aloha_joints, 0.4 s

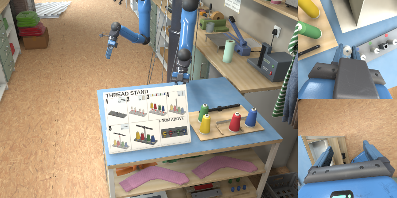R joints 6 -9 135 1 -102 -146, 430 -246 953, 41 -2 -91, -58 -78 -24, 94. L joints 33 21 104 3 -97 -5, 547 510 992, 42 22 -88, 46 -89 0, 28. Torso joints 698. Base. Camera 1669 1296 1836, -62 -56 -54, -68 74 2
[0.582, 0.371, 1.809, 0.047, -1.694, -0.085, 0.29, 0.099, -0.152, 2.356, 0.021, -1.782, -2.551, 1.00, 0.698, 0.000, 0.000, 0.000]

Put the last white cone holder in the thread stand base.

[0.392, 0.432, 1.729, -0.003, -1.668, 0.005, 0.00, 0.099, -0.152, 2.356, 0.021, -1.781, -2.551, 1.00, 0.698, 0.000, 0.000, 0.000]
